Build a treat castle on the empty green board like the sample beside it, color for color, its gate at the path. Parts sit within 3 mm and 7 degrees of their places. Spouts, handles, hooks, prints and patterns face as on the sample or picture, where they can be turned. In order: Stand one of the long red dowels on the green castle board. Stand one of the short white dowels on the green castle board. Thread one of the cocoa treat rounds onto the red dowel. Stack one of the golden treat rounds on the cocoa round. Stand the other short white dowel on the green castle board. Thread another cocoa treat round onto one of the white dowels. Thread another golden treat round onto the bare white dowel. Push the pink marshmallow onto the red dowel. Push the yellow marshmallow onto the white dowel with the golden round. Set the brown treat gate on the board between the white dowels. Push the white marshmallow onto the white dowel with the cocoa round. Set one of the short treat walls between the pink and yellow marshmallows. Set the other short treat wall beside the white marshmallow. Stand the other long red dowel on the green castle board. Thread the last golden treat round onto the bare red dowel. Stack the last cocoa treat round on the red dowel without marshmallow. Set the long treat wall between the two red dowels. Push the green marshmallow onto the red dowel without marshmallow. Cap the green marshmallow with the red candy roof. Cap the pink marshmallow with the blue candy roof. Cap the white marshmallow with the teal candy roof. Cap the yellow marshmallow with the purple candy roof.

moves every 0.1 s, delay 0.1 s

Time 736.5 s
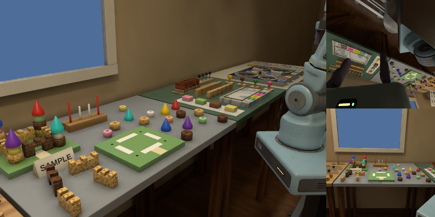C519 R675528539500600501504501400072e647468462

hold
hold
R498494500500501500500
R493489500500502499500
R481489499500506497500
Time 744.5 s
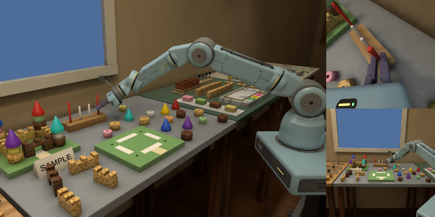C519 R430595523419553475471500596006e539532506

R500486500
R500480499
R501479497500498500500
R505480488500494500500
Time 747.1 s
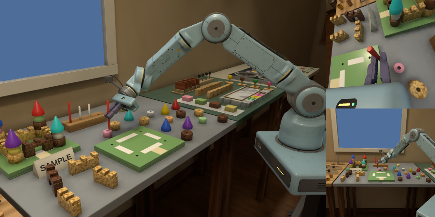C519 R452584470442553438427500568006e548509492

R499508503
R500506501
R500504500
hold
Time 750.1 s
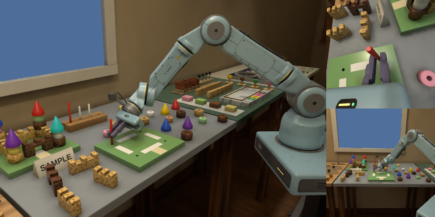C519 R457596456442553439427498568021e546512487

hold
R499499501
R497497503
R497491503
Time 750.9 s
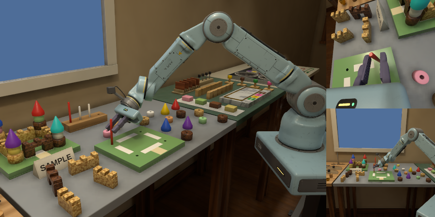C519 R456588457442553439427498568022e548508486

R494463511499504501500
R487472521498507501500
R482483531498510502500
R476496540497513503500
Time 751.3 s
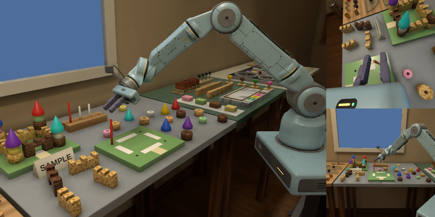C519 R453572461438552441430498572022e553501486

R473505546497514503500
R472509550497514503500
R473510549497513503500
R472511550498512503500
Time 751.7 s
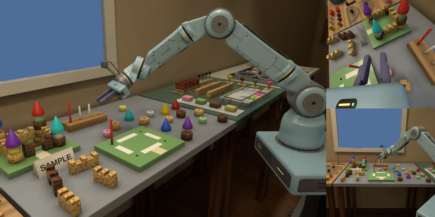C519 R442573480425547452446499584022e549507492

R472512549498510503500
R473511549499509502500
R474511548499508502500
R477511541499506502500
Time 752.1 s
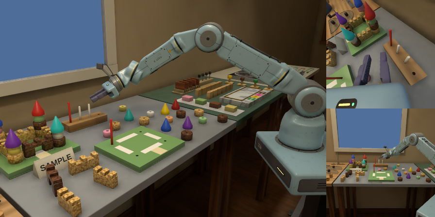C519 R429578504417543465461500592022e541524501

R482512533499504502500
R489508520500503501500
R494506510
hold
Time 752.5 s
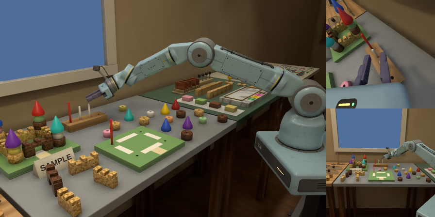C519 R422582516414541469466500594022e538534505

R499502501
hold
hold
hold
R501507500
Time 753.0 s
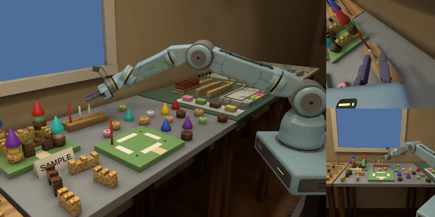C519 R422583517414541469466500594022e538534505

R501515500
R500524500
R500528499
R501523497
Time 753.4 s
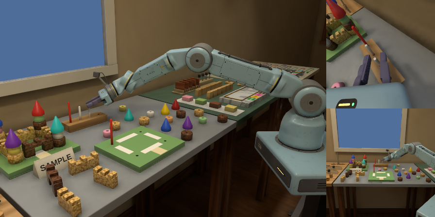C519 R422590517414541469466500594022e537537506

R502514496500500500478
R502505496
R501503497
hold
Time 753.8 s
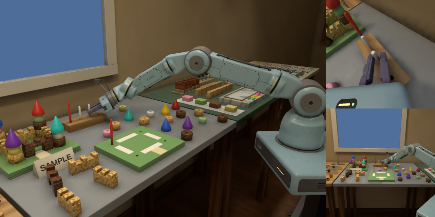C519 R423596515414541469466500594008e537540507

hold
hold
hold
hold
R500493500
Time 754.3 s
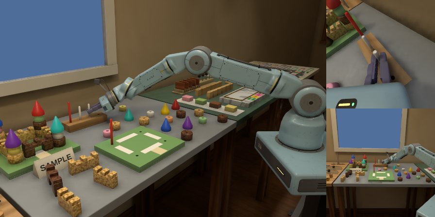C519 R423596515414541469466500594006e537540507

R500486500
R501479500
R503477498500499500500
R513480492500495500500
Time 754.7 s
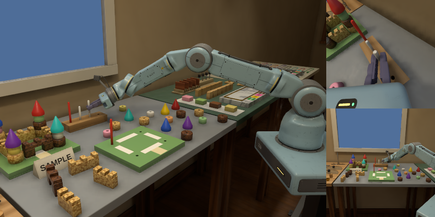C519 R423589515414541469466500594006e538535506

R524484485500491500500
R537490479500487500500
R546496474501484500500
R551500471501482500500
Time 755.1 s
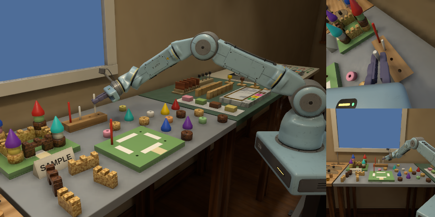C519 R435583508419541457453499588006e545520507

R551502470500482500500
R551503471500484500500
R551502471500486500500
R552502471500487500500
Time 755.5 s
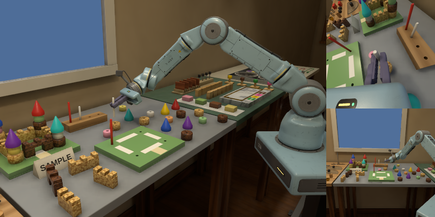C519 R454584497430541441435498576006e551512509

R552503472500488500500
R551503473501490500500
R550503472501491500500
R543504476500492500500
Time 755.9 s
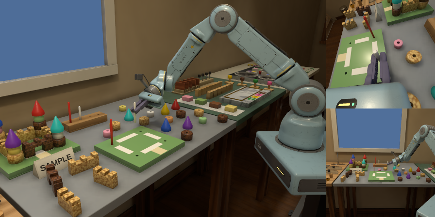C519 R477585485441541431424498565006e559502509

R535505482500494500500
R522505489500496500500
R511505494
R503504498
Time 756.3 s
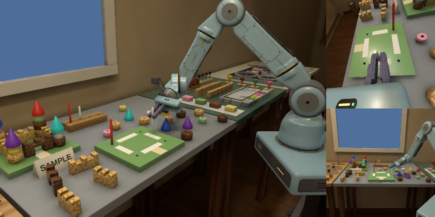C519 R492587477447541426418497557006e563497509

R501501499
hold
hold
hold
R503501496
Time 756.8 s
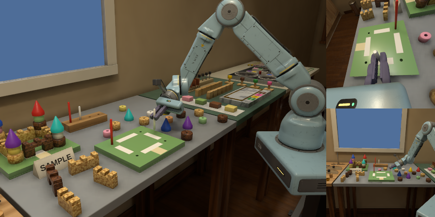C519 R492588477447541426418497557006e563497509

R508501491
R514501483
R518502478
R518504477500499499500
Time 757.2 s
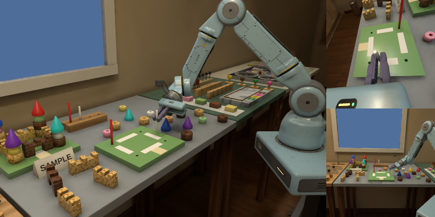C519 R497588471447541426418497557006e564495506

R516506480
R510507487
R505508494
R501508499
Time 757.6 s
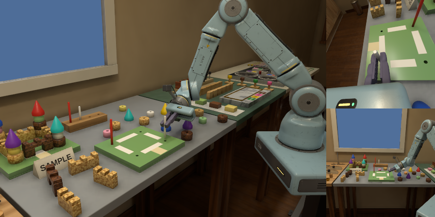C519 R502590464448542426418498557006e564495504

R500507500
R500509500
R500511499
R500512500
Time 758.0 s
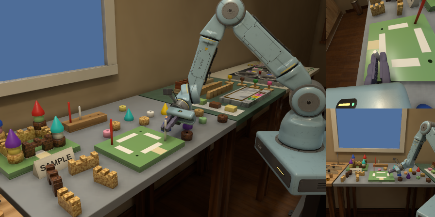C519 R502594464448541425418498557006e561498505

R500513500
R500512499
R500508499
hold
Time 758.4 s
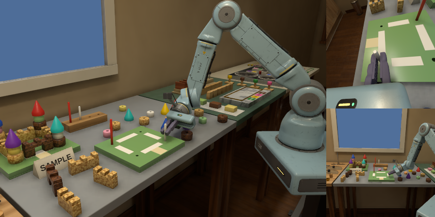C519 R502597464447541425418498557006e559500506

hold
R500505500
R500502500501500499516
R500501500
hold
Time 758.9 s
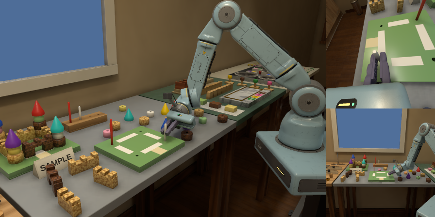C519 R502597464448541425418498557016e559500506

hold
hold
R498498501
R496497502
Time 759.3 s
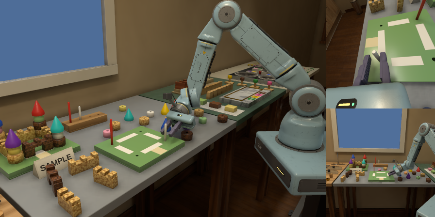C519 R502597464448542426418498557022e559500506

R497492502
R499487502
R502482502501500500500
R505480505502498499500
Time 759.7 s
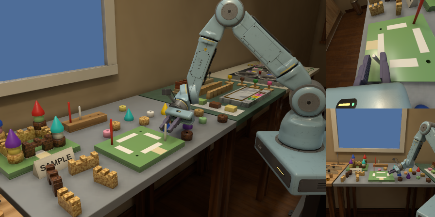C519 R501593464448542426418498557022e561498505

R513483513504495497500
R522489522507492495533
R528495528509489495500
R532500531510487494500
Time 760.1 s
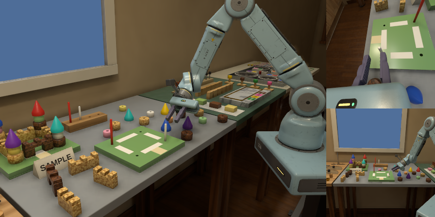C519 R509586471457550425413498549028e569490504

R534504535510487494500
R535505537511487495500
R536505537510488496500
R538505539509489496500
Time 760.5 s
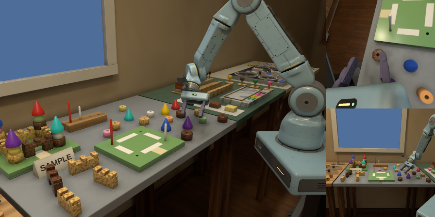C519 R523587487475565428405498531055e576486507

R538505539508490497500
R537504539507492498500
R536503538505494499500
R537504539504495499500
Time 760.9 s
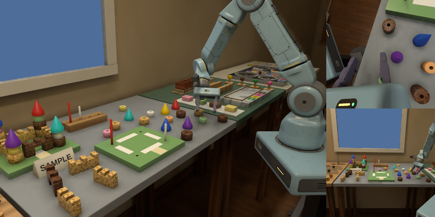C519 R542589506487574434402499518055e584483512

R536504538503497499500
R534504537502498499500
R530505531
R523506525501498500500
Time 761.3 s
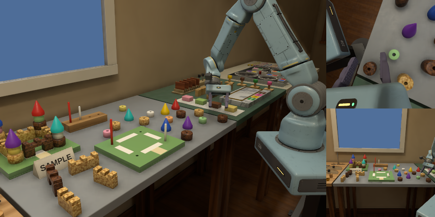C519 R555591520490576436401500515055e589483517

R514506515
R507505508
hold
hold
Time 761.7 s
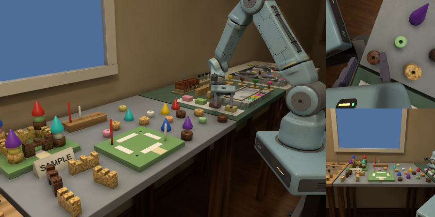C519 R561593526491576436401500513055e590485522

hold
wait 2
R500507499
R501515499
R502524499
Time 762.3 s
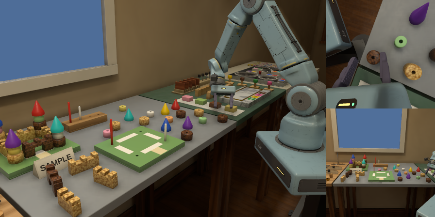C519 R561595526491577436401500513055e589487524

R502530499
R502526499
R502518499500500500482
R502508499
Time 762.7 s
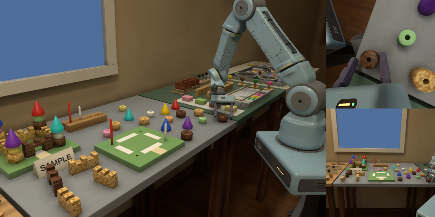C519 R561605525491576436401500513055e585492529

hold
R501500500
hold
hold
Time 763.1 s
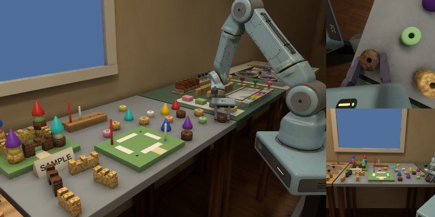C519 R562607525491576436401500513041e584493530

hold
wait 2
R499494500
R497487498
R488480492
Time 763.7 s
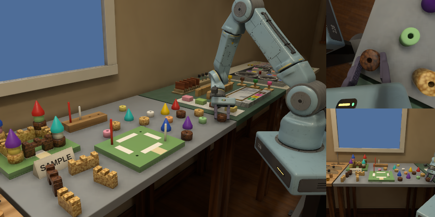C519 R561604525491577436401500513041e585491528

R477478485
R466480479500501500500
R460483475
R457486473500501500500
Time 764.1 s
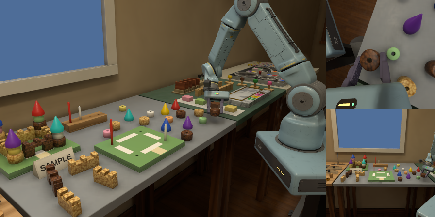C519 R550597518491577436401500514041e584488521

R456487472500501500500
R456487472500502500500
R456487472
R456488472500502501500
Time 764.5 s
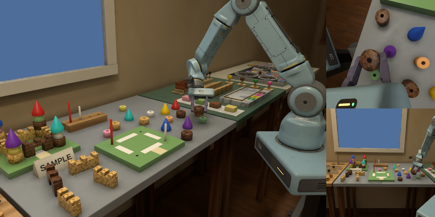C519 R529590504490577437401500516041e577487509

R456488472500503501500e487503486
R456488473500503500500
R456488473500503500500
R455488472500504501500
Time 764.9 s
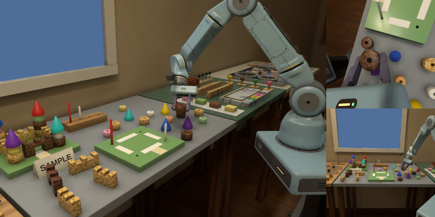C519 R511585493487577437402500520041e572488504

R456487473500505501500
R456488473500505501500
R455488473500505501500
R455487473501505501500
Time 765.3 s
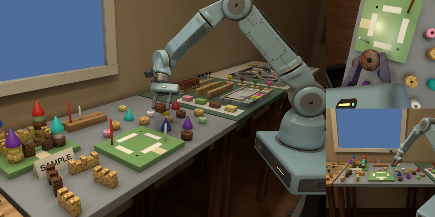C519 R490579480482577438404499527041e563492495

R455487473501506500500
R455488473500507500500
R456490474500506501500
R462492478500505501500
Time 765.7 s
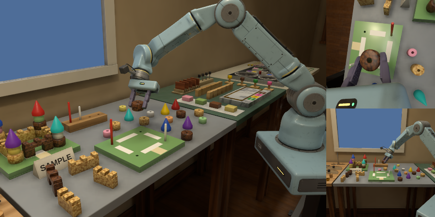C519 R473574469478577440406499534041e557497488

R470495483500505501500
R481499490
R489502496
R496502499
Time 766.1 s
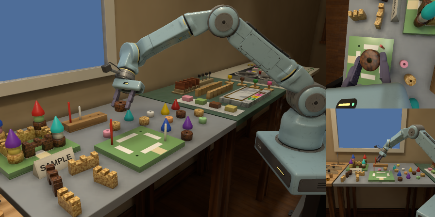C519 R461573462474577442408498539041e550504482

hold
hold
R500500501
hold
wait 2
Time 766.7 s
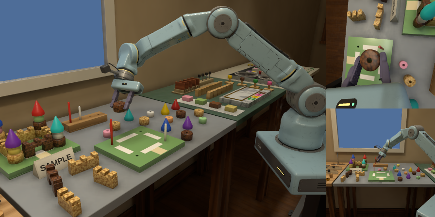C519 R461573462474577442408498539041e550505482

R496501497
R491502494
R486505490500501501500
R484508488499501501500
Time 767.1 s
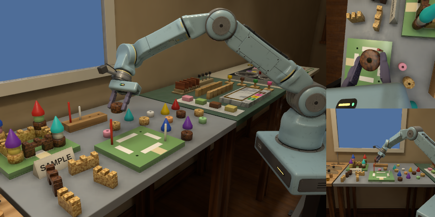C519 R458573460474577442408498539041e549506482

R488509491
R494509496
R498507499
R500508500
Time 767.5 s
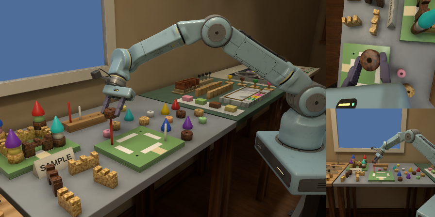C519 R454578457473576441408498540041e545512480

R500511500
R500515500
R499522500
R499527501
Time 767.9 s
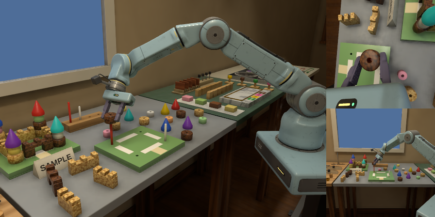C519 R454583457473576441408498540041e543514481

R500529501
R500529501
R500529500
R500528500
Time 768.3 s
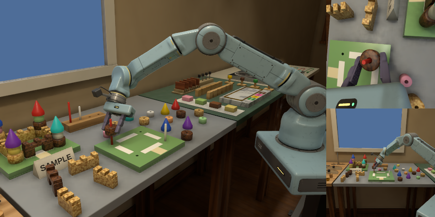C519 R454593457473576441408498540041e541518481

R499525501
R499520501
R499513500
R500507500
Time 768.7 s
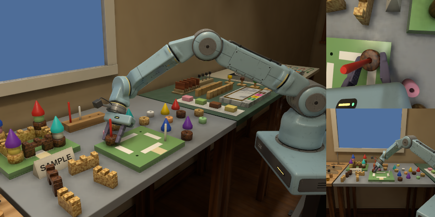C519 R453602457473576441408498540041e538523482

hold
hold
R499502500
R499501501501500500512
R499500501
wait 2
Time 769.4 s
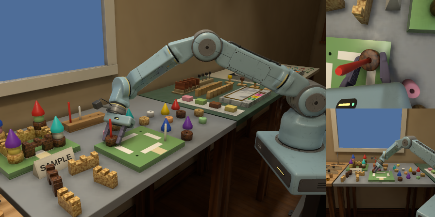C519 R453602457473576441408498540048e538523482

hold
R498499501
R497497501
R498492501
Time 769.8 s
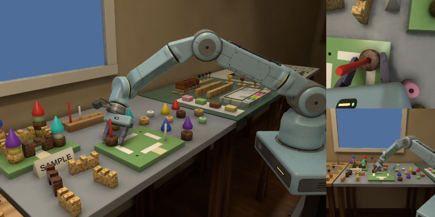C519 R453601458473576441408498540053e538524482

R499486502
R499482508501503500500
R498482517502506499503
R497485530504511497500
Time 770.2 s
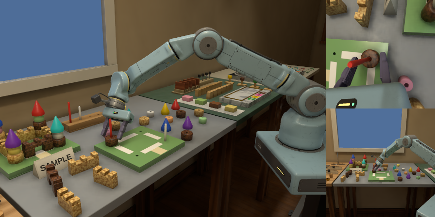C519 R452596459472577442409498541053e540521482

R495490542505515496500
R495496548505516496500
R495499552505516496500
R495500554504514496500
